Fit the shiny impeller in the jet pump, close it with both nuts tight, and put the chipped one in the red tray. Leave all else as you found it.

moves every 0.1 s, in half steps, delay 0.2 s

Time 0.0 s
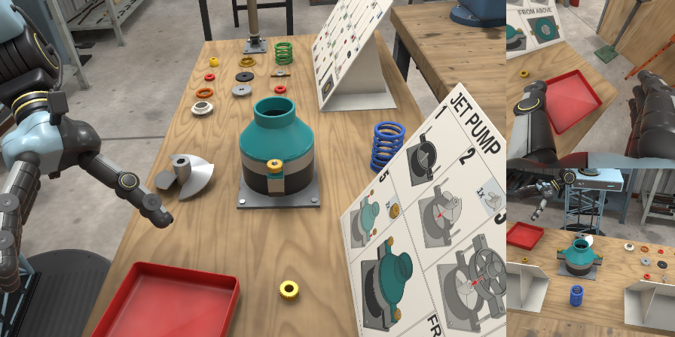C539 R448588331543551426424478440152t500408676i530590678m500590678r470590678e383442382

hold
Ri500503499r500503499
Ri500513494r500513494
Ri500520490r500520490
Ri500528482r500528482
Ri500522485r500522485
Ri500515489r500515489
Ri500508494r500508494
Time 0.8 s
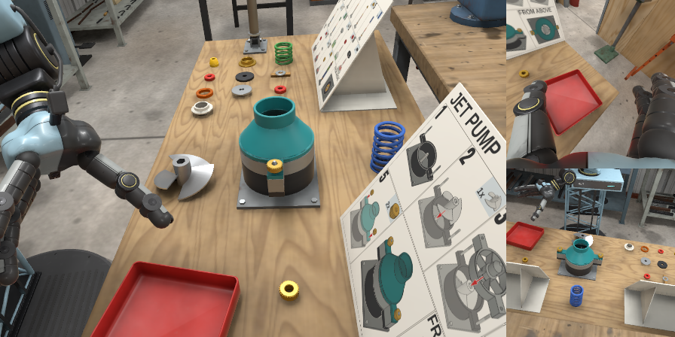C539 R448588331543551426424478440152t500407676i530613666m500590678r470613666e383442382

hold
hold
R504498490501510499500t500504500m500497500
R512494476504524496500t500507500m500493500
R517492470505534494500t500510500m500490500
R518492475508536494500t500511500m500489500
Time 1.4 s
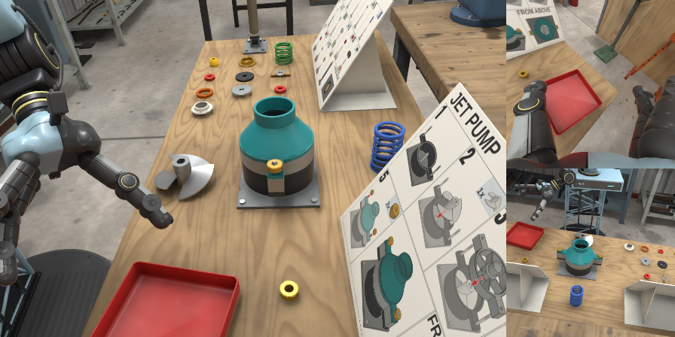C539 R449588330542551425422478442152t500408676i530625657m500590678r470625657e383443382

R518494484510536495500t500510499m500490499
R520496491511534494500t500508499m500490499
R523500499513534493500t500506499m500490499
R523500505514534491500t500506500m500489500
R526502513517532491500t500507500m500489500
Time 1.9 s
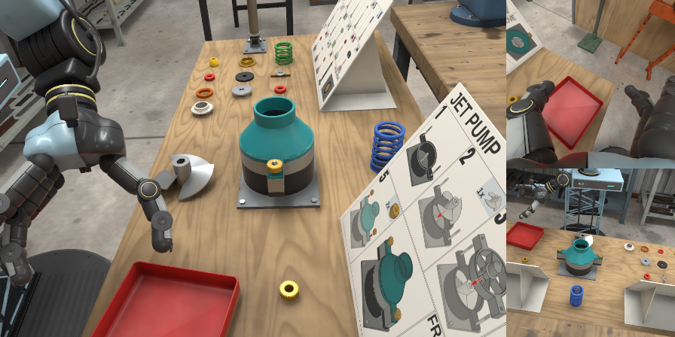C539 R453586324520556420406487468126t500423676i530625657m500573678r470625657e387444383

R529504519520530491500t500508500m500488500e511508488
R530506526520530491500t500508500m500488500e511510486
R533506532521528489500t500509500m500488500
R539506540521528489500t500509500m500488500
R542504545524526489500t500509500m500488500
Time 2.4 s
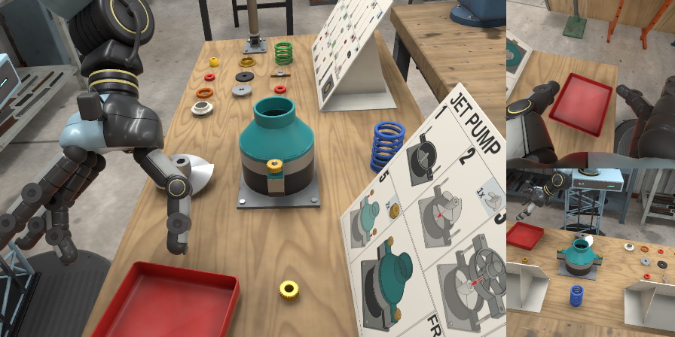C539 R459587329502568426400498496101t500432676i530625657m500556678r470625657e391447381

R544506550525526491500t500509500m500488500
R547502552527524489500t500509500m500488500
R551502559527524489500t500509500m500489500
R553500563528522488500t500510500m500495500
R556498566528522488500t500511500m500496500
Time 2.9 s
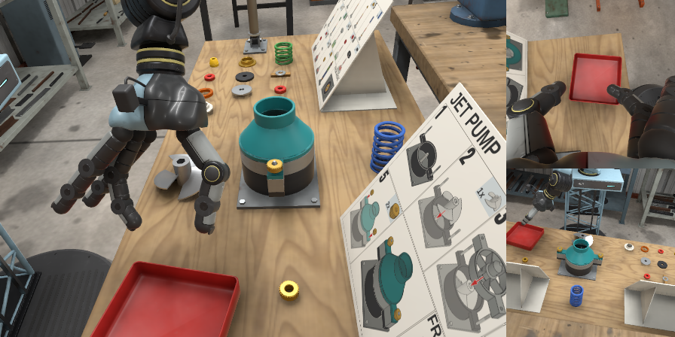C539 R470589342493582443402506521072t500444676i530625657m500539678r470625657e395450379

R557494568529520489500t500512500
R560492573531520488500t500512500
R563488573531520488500t500503500
R563482576532518489500t500508498i500497502m500486497r500497502
R565482577532518489500t500502500i500499500m500500501r500499500e513520471
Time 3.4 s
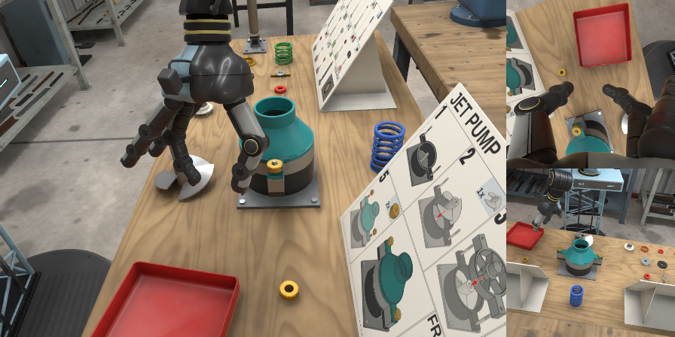C539 R485589361493594468410507543050t500459676i530625657m500532678r470625657e399453376

R562480572529516489500t500505500i500501499m500502501r500501499
R556478566528514491500
R540482548521510492500t500503500
R518492522
R503498506
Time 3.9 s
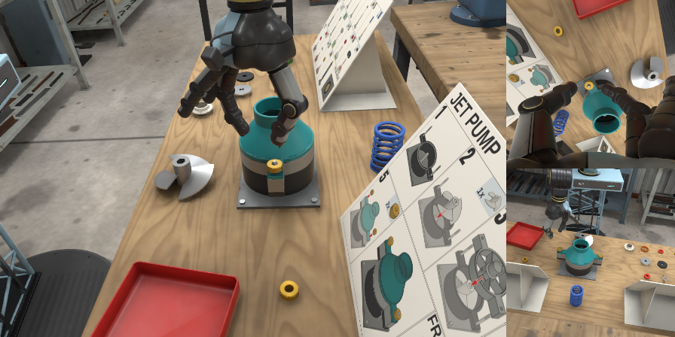C539 R502583382498600495418501558043t500464676i530625656m500530678r470625656e403458371

hold
hold
hold
R503500500
R506500500 B498500500
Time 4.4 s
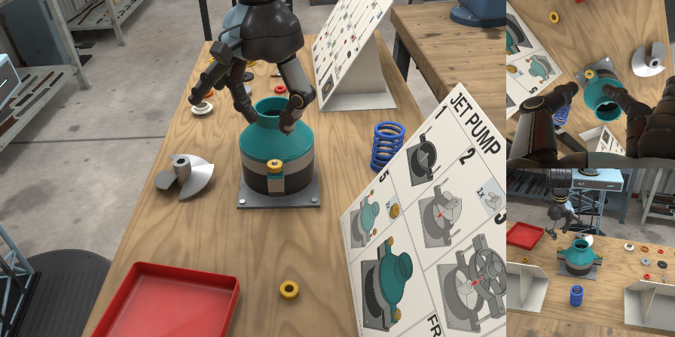C539 R504582385500600499420500560042t500466676i530625656m500531678r470625656e403459370

R510500501 B495500500
R513500501 B493500500
R517500502 B491500500
R523500502 B489500500
R526498502 B487500500
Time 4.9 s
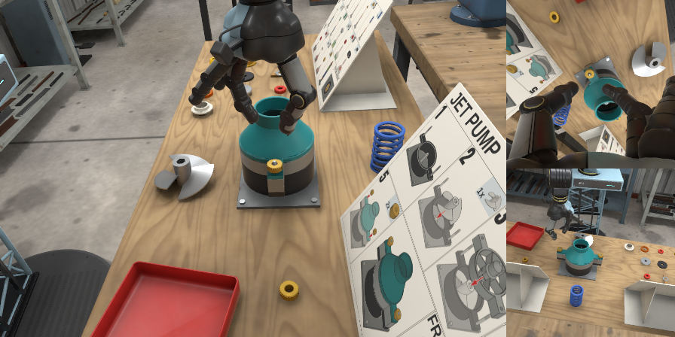C539 R504582385500600500420500560042t500466676i530625656m500531678r470625656e403460370

R526500502 B486500500
R528502502 B485500500
R530500503 B485500501
R531500505 B484500501
R533500503 B484500500
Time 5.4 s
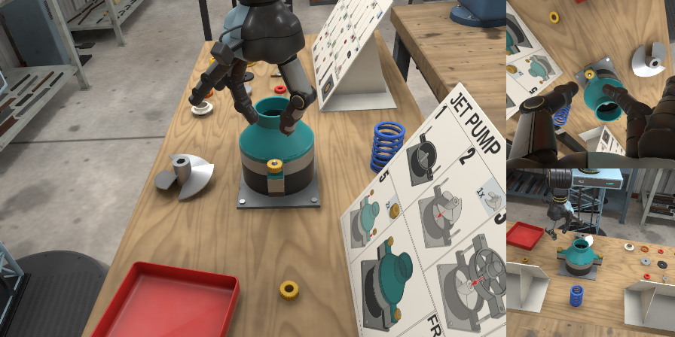C539 R504582385500600500420500559042t500466676i530625656m500531678r470625656e401464369

R530500501 B484500500
R528500502 B485500500
R527500503 B487500500
R523500502 B488500500
R520502502 B489500500
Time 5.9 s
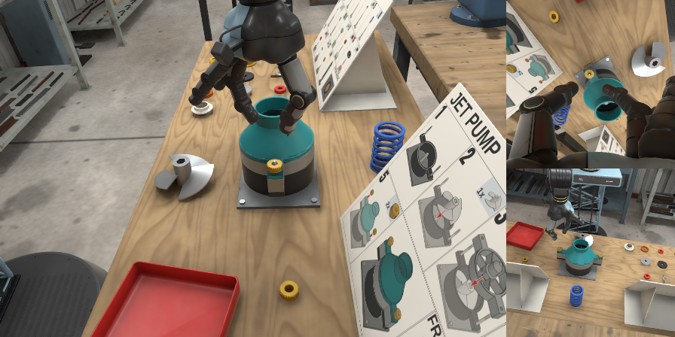C539 R504582385500600500419500559042t500466676i530625656m500531678r470625656e399469369

R516500501 B491500500
R513498501 B494500500
R509500503 B496500500
R504500501
hold
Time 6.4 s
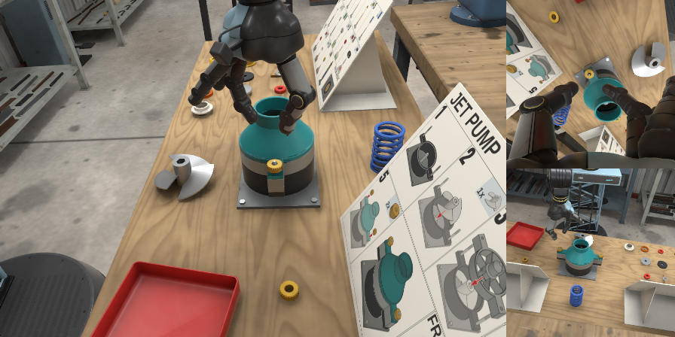C539 R504582385500600500420500559042t500466676i530625656m500531678r470625656e397472369

hold
hold
hold
R500500500500514500500
R500500500500530500500
R500500500500548500500
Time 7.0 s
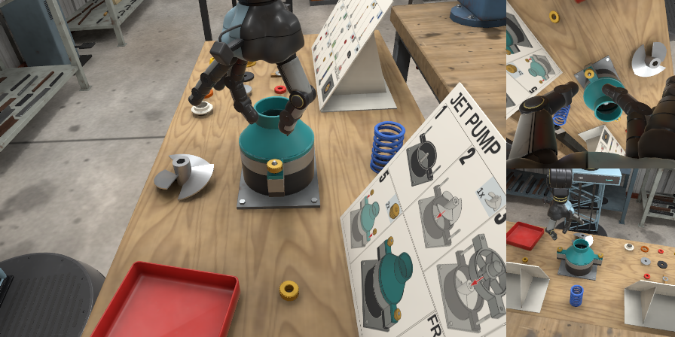C539 R504582385500600499420500559042t500466676i530625656m500531678r470625656e397472370

R500500500500566500500
R501498501500580500500
R500498500499588499500
R500500500497592500500
R497500500499592501500
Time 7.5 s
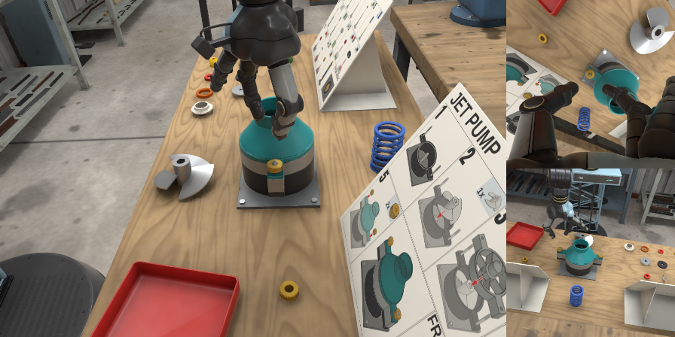C539 R504582385500600500458500591042t500466676i530625656m500531678r470625656e397470375

R500498500500592500500
R499498499499592499500
R500500500499592499500
R500502500500592500500
R500500500500592500500
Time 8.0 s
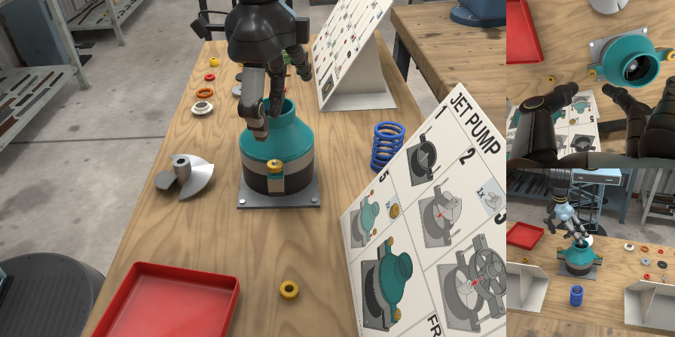C539 R504582385500600499542501591042t500466676i530625656m500531678r470625656e398468384

R500498500500590500500
R500498500500590500500
R499500499497592500500
R499500499497592500500
R500498503500592500500
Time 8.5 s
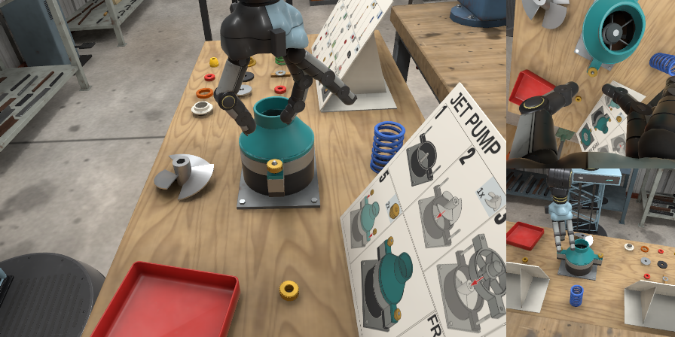C539 R504582385500600500596500527042t500466676i530625656m500531678r470625656e399467393

R500498500500592500500
R500500500500590500500
R500500500499584499500
R499500499499576499500
R500500500500558500500
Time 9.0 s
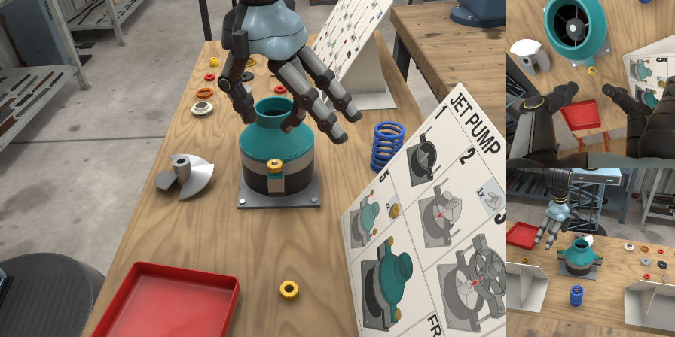C539 R504582385499600500583501444042t500466676i530625656m500531678r470625656e400467402

R501502501500540500500
R501508499500520500500
R501518501500506500500
R503528503
R504534501
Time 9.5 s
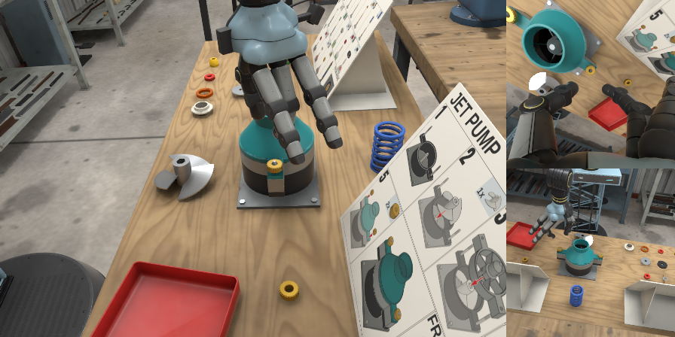C539 R504583385500600500548500412042t500466676i530625656m500531678r470625656e401467407

R504532501
R504526501
R501518501
R500512500
hold
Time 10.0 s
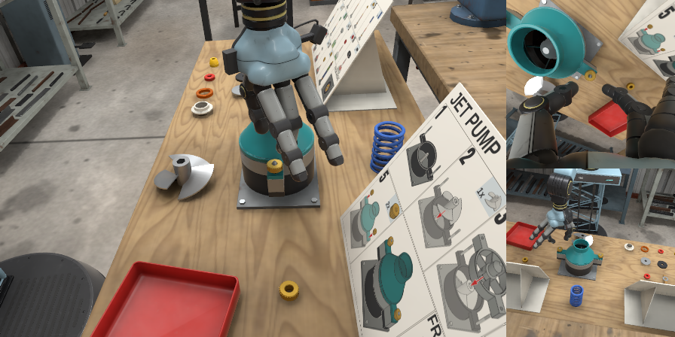C539 R505591385500600500547500412042t500466676i530625656m500531678r470625656e404471407

hold
hold
R501530501t500502500m500498500
R503558503t500503499i500498502m500494498r500498502
R500568503t500501500i500499501m500498500r500499501
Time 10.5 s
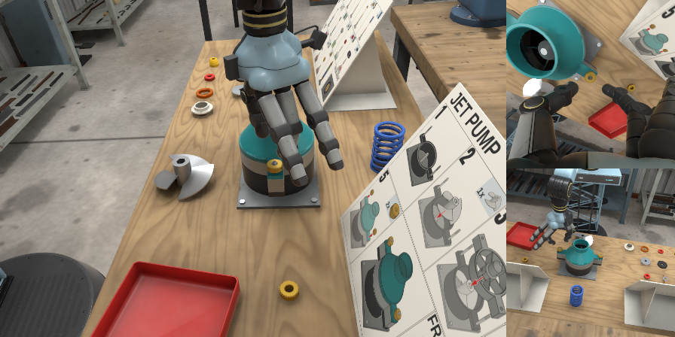C539 R506592385500600500548500412042t500466676i530625656m500531678r470625656e405471407

R499552501t500502500m500496499
R497528500t500501501m500502501
R500510500
Rm500499500
Rt500504500m500495500
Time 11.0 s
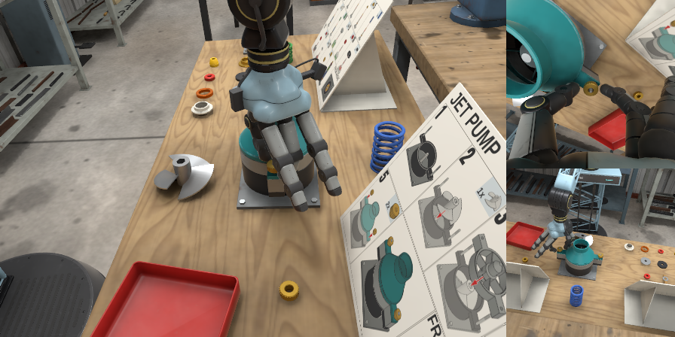C539 R506605386500600500548500412036t500468675i530624657m500527678r470624657e409477407

Rt500505500
Rt500505500m500495500
Rt500505500m500495500
Rt500505500m500499500
Rt500505500m500501500
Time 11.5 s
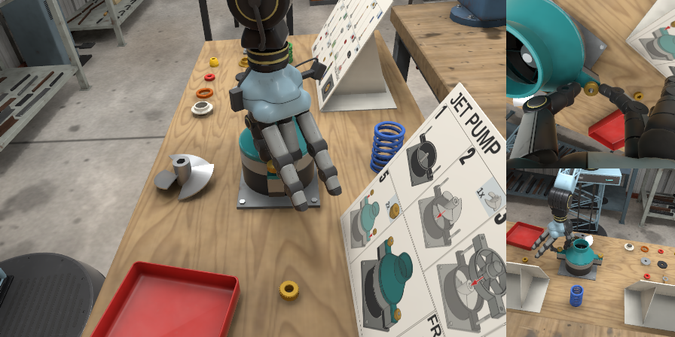C539 R506605386500600501548501412030t500471676i530624657m500524678r470624657e409477407

Rt500502499m500495498
Rt500508497i500496504m500484495r500496504
Rt500516494i500493506m500472489r500493506
R500502500500494500500t500521491i500493506m500466484r500493506
R499502501500460500500i500492506m500468485r500492506
R497502500500424500500t500519492i500492506m500469486r500492506e495496462
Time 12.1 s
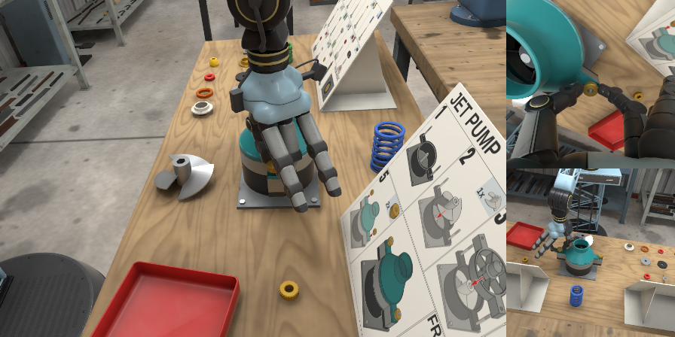C539 R506605386500600500548500412022t500476675i530621660m500521677r470621660e409477407

R499502499500406500500t500518493i500492506m500470487r500492506
R499502499500402500500i500492505r500492505
R500500500500402500500t500515495i500492505m500475490r500492505
R500500500501404501500t500513496m500478492
R500500500501404501500t500510497i500494504m500482494r500494504
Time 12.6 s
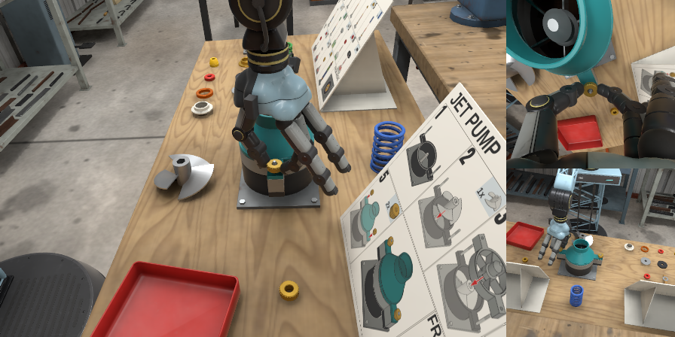C539 R506606386500600500591500459020t500477675i530610669m500520677r470610669e408476399

R501502499501404499500t500509497i500495503m500484494r500495503
R500502497501414499500t500506498i500497501m500490497r500497501
R501502499500448500500t500502499i500502499m500498499r500502499
R501502499500492500500t500500499i500504498m500501500r500504498
R500502500500544500500t500500499r500504498
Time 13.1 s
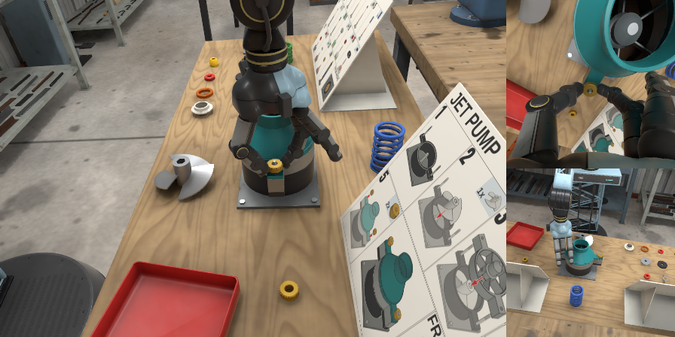C539 R506605386500600500590500543021t500476675i530601674m500520677r470601674e407476388

R501502499500582500500t500500499i500501499m500501500r500501499
R501500499500598500500t500499500
R500498500500598500500m500501500
R500498500500596500500t500499501
R501500501500596500500
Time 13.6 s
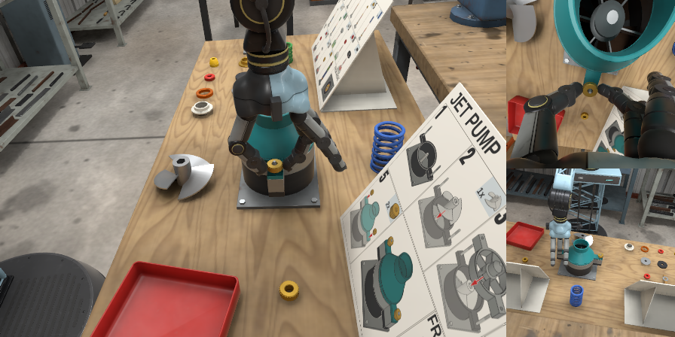C539 R506606386500600500600500503025t500474675i530604672m500522678r470604672e407476393

R500500500500596500500i500504498m500501500r500504498
R499500499499596501500i500511492m500502500r500511492
R500500500499580501500t500502500i500519486m500498500r500519486
R500500500500544500500
R501498501500496497500t500511497i500506495m500485496r500506495
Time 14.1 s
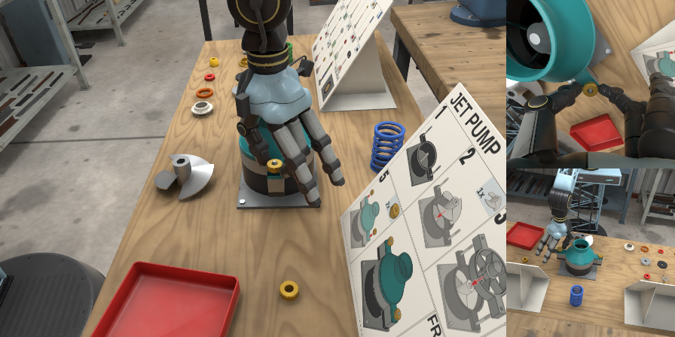C539 R506606386500600500564500423028t500473676i530609669m500524678r470609669e409477404

R504498501500446497500t500520493i500497502m500473489r500497502
R504498501500414500500t500525490i500493506m500467484r500493506
R503498503500402500500t500518493i500492506m500471487r500492506
R502498504500400500500t500514495i500492506m500478491r500492506
R502498504503400500500t500508498i500492506m500487496r500492506
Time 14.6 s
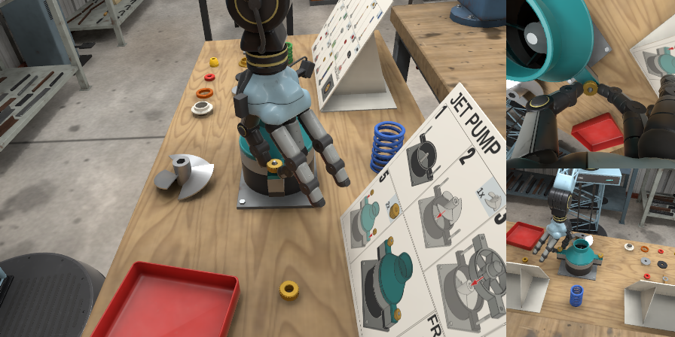C539 R506606385500600500574500433021t500476675i530619662m500520677r470619662e409476402

R502498504503400500500t500507498i500492505m500488496r500492505
R500498503501400499500i500492505r500492505
R499498504500400500500t500507498m500489496
R500500503500424500500t500503499i500501500m500495498r500501500
R500500503500462500500t500499500i500505497m500499500r500505497
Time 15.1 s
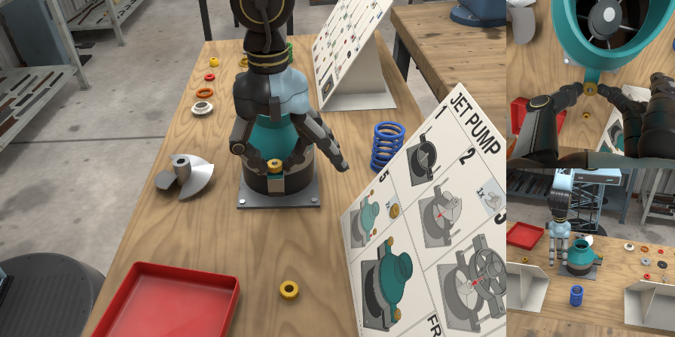C539 R506606385500600500598500517021t500476675i530607671m500520677r470606671e407476392

R499500504500512500500m500501500
R500500503501560501500t500499500
R500500503500588500500m500501500r500505496
R500500500500596500500t500499500m500501500r500505496e504498531
R500498500500596500500
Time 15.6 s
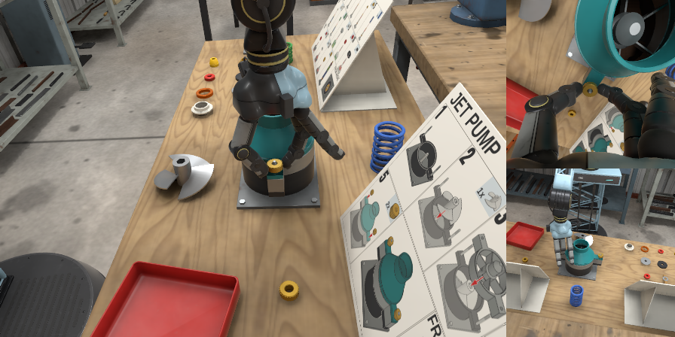C539 R506606386500600500595500531025t500474676i530609669m500522678r470606672e407477391

R500498497500596500500
R500500500500596500500
R499500501500596500500i500503498m500501500r500510493
R500500500499594501500i500515488m500499500r500516488
R500500500499566501500m500499500r500519485
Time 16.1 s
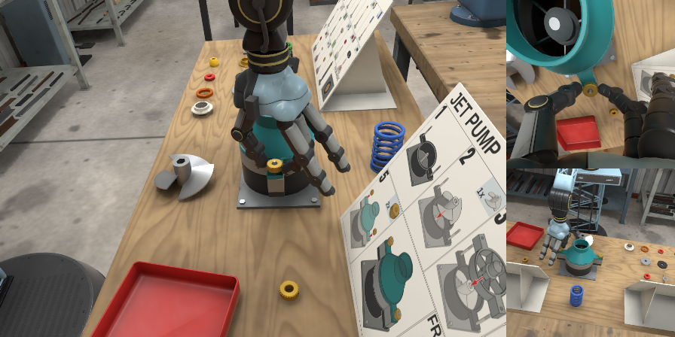C539 R506606386500600500583500444027t500473676i530610669m500523678r470605672e408476400

R500500500499526499500t500505499i500509493m500493498r500513489
R503500500500474497500t500514496i500497502m500481493r500505495
R504500501500430500500t500523492i500493506m500469487r500499501
R503498500500408500500t500523491i500492506m500466484r500496503
R502498504501402499500t500518493i500492506m500472487r500493505
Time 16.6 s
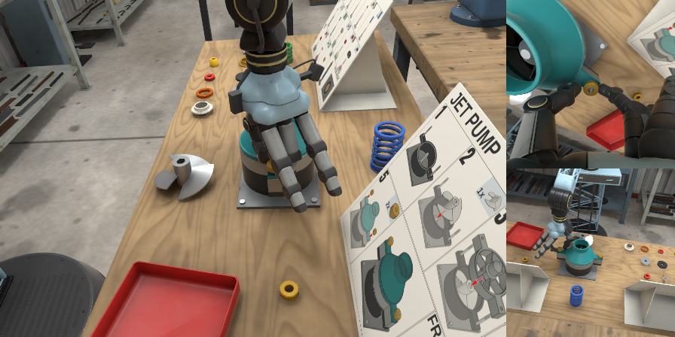C539 R505606386500600500555500417025t500473676i530623659m500522678r470618663e409477405

R502498504501400499500t500512496i500492506m500481493r500490507
R500498503500400500500t500508498i500492505m500487496
R500498503500402500500t500507498i500492505m500488496r500493504
R500498503501402501500t500507498i500492505m500488496r500497502
R500498503501408501500t500505499i500495503m500491497r500499500
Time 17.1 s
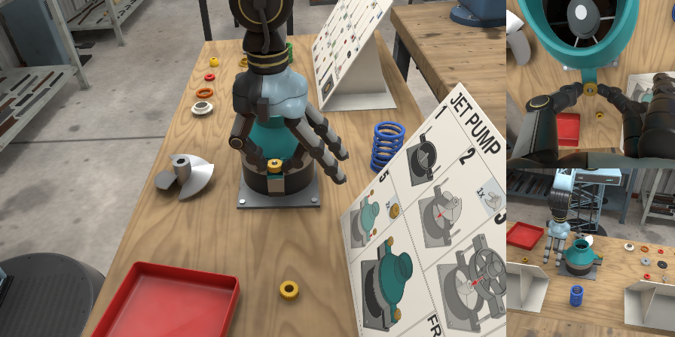C539 R506606385500600499599500489021t500476675i530610668m500520677r470608670e408476395

R500500503501440501500t500502499i500501500m500497499r500502499
R499500501500476500500t500500499i500505497m500501500r500502499
R499500501500494500500
R499500501t500500499m500501500
Rt500499500i500501499m500501500
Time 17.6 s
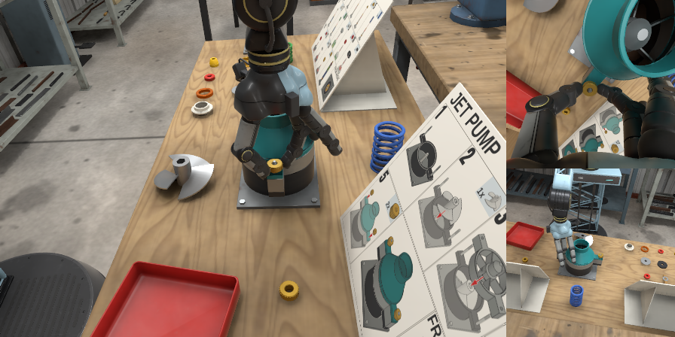C539 R506606386500600500587500550023t500474676i530606671m500521678r470607671e407477388

Rm500502500
R500500500500506500500t500499500
R500500500500540500500t500499500m500501500
R500500500500576500500
R499498501500594500500i500505497m500501500r500505497
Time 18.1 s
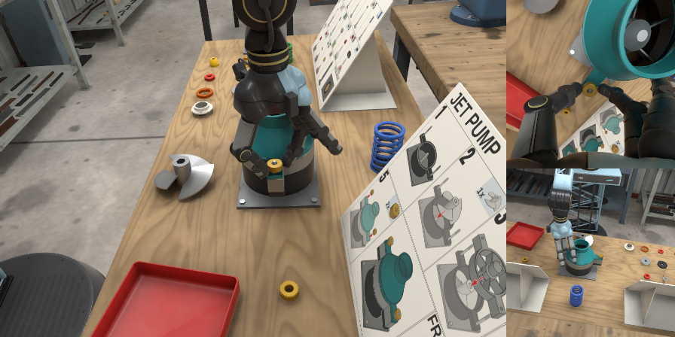C539 R506606386500600500589500546027t500473675i530608669m500523678r470607671e407477388

R500498500500598500500i500510493m500502500r500506496
R500500500500596500500i500511492r500513490
R500500500500596500500i500510492
R500500500499596499500t500500501i500507494r500507494
R500500500497596500500i500505496r500505496
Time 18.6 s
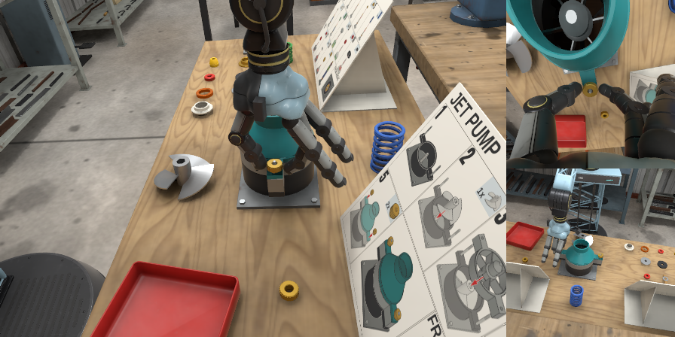C539 R506606386500600500592501462029t500472675i530618663m500525678r470614666e408476397

R500500500500584500500t500501500i500503497m500498500r500508493
R500500500500550500500m500499500
R501498499500506500500t500509497i500498501m500488496r500504496
R504498501500456500500t500519493i500493506m500475490r500499501
R503498500500418500500t500528489i500492506m500463482r500495504
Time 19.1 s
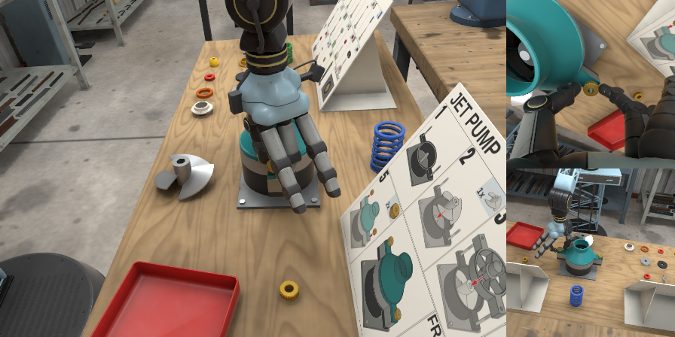C539 R505606386500600500548500412030t500471676i530624658m500524678r470621660e409477406

R501498501501402499500t500524490i500492506r500493505
R500498503501400499500t500518493i500492506m500471487r500491506
R500498503501402499500t500514495i500492505m500477490r500492506e493498452
R500498503500404500500t500513496i500492505m500478492r500492505
R500498503500404500500i500492505m500479492r500492505
